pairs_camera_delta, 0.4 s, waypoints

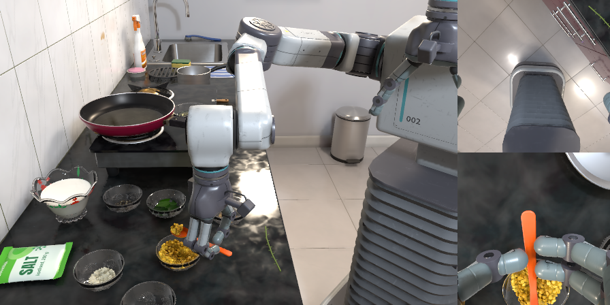R -29 175 711, 0 90 44, -55 37 -75, 5, tips 0 -13 130, 12 8 131, -12 8 131. L 299 -51 598, 0 88 47, -72 -32 61, 126, tips 0 75 145, 12 -74 147, -12 -74 147. Camera 563, 1 -89 -46

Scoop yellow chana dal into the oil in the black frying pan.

R: position x=-20 y=-72 z=+8 rotation rx=+3.8 ry=+3.4 rz=+7.9 grip=-4 thumb thumb_x=+0 thumb_y=+7 thumb_z=-4 index index_x=+0 index_y=-6 index_z=-3 middle middle_x=+0 middle_y=-6 middle_z=-3 | L: position x=+0 y=-1 z=+0
